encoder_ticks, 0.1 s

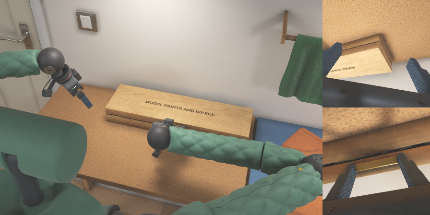R joints 83 49 -98 134 -160 83 -87, 699 -133 867, 83 0 -55, 0 100 0, 70. L joints 101 62 -89 132 88 -76 37, 622 202 1004, 31 -22 -93, 57 82 0, 110. Torso joints 551. Base. Camera -289 -382 1882, 71 21 -67, 29 -96 0
2993,2605,932,3574,230,2997,1063,70,3198,2756,1035,3555,3044,1179,2468,110,551,0,0,2048

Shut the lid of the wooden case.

2992,2603,932,3573,231,3001,1066,64,3198,2756,1035,3555,3044,1179,2468,110,551,0,0,2048
